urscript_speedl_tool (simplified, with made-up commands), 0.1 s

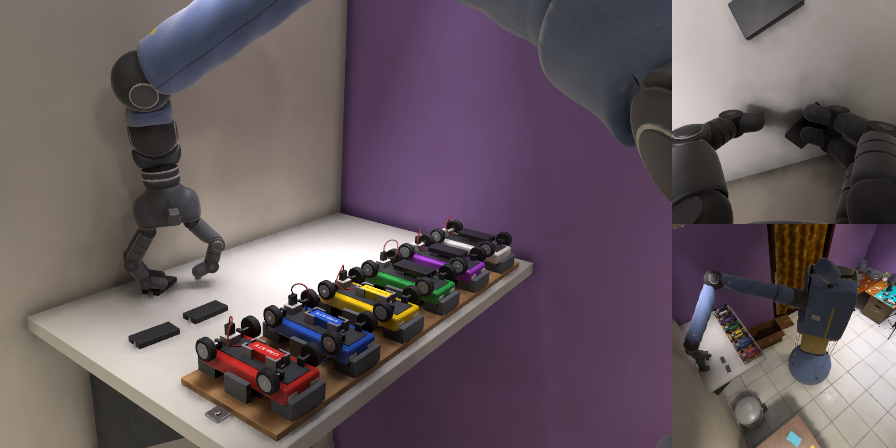R -263 416 938, 10 99 4, -93 11 -36, 44, tips 0 -34 159, 15 32 160, -15 32 160. Base. Camera 1231, 1 31 95, 100 -3 0

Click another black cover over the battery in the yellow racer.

speedl(in_tool([0.059, -0.035, -0.001, 0.00, 0.00, 0.00]), a=5)
rq_move(180)
set_thumb([0.000, 0.000, 0.000])
set_index([0.000, 0.000, 0.000])
set_middle([0.000, 0.000, 0.000])
set_base([0.000, 0.000, 0.00])
